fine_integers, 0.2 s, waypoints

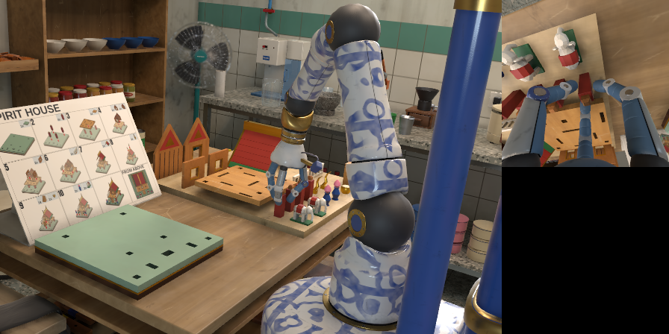R 402 -280 72, 9 0 -100, 71 70 7, 29, tips 0 -22 147, 19 11 147, -20 11 147. Base. Camera -197 866 555, 49 -81 -30, -84 -54 8
40168,-28005,7181,11860,28192,583,2860,0,-2214,14687,1935,1105,14668,-1951,1117,14661,0,0,0

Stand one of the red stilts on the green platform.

40171,-28007,7199,11841,28142,693,690,0,-1796,14697,1435,905,14668,-1408,744,14662,0,3,1
